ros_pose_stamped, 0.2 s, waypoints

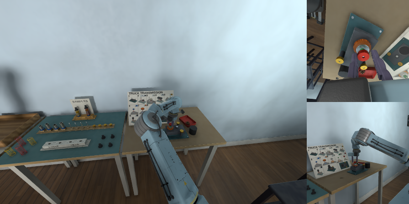R 650 -39 913, 0 0 -100, 81 59 0, 30. Camera 30 174 1488, 86 -10 -51, -11 -99 0
pose: {position: {x: 0.6501, y: -0.0392, z: 0.9128}, orientation: {x: -0.453, y: -0.891, z: -0.002, w: 0.001}}
gripper: {position: 0.0300}

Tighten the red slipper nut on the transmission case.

pose: {position: {x: 0.6502, y: -0.0390, z: 0.9132}, orientation: {x: -0.454, y: -0.891, z: -0.002, w: 0.001}}
gripper: {position: 0.0378}
